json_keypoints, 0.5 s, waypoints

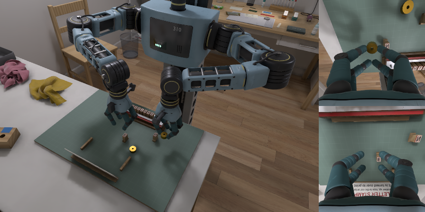R 484 -9 87, -1 0 -100, 2 100 0, 31, tips 19 -24 131, 19 23 131, -19 23 131, -19 -23 131. L 438 158 83, 1 0 -100, -9 -100 0, 19, tips 19 18 131, 19 -17 131, -19 -8 128, -19 8 128. Base. Camera 915 352 659, -67 -32 -66, -46 89 4
{"right": {"points": [485.8, -8.6, 206.7, 483.7, -34.6, 86.8, 484.7, 16.8, 86.6], "thumb": [18.7, -24.2, 131.5], "index": [18.6, 23.4, 131.2], "middle": [-18.6, 23.5, 131.2], "ring": [-18.6, -23.4, 131.0]}, "left": {"points": [436.5, 157.3, 202.7, 435.9, 138.4, 82.6, 439.5, 177.2, 82.8], "thumb": [18.6, 17.7, 130.7], "index": [18.6, -17.5, 130.9], "middle": [-18.6, -7.7, 127.9], "ring": [-18.6, 8.3, 128.2]}, "base": [0.0, 0.0, 0.000]}

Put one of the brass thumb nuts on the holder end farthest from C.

{"right": {"points": [543.1, -8.2, 206.1, 523.9, -27.2, 86.3, 561.3, 9.8, 86.0], "thumb": [18.7, -24.6, 131.6], "index": [18.6, 24.3, 131.4], "middle": [-18.6, 24.4, 131.4], "ring": [-18.6, -24.1, 131.2]}, "left": {"points": [342.7, 119.5, 197.4, 333.8, 111.8, 77.4, 352.2, 127.2, 77.4], "thumb": [18.6, 13.8, 129.7], "index": [18.6, -11.6, 128.6], "middle": [-18.6, -10.9, 129.4], "ring": [-18.6, 11.0, 128.8]}, "base": [0.0, -0.1, 0.000]}
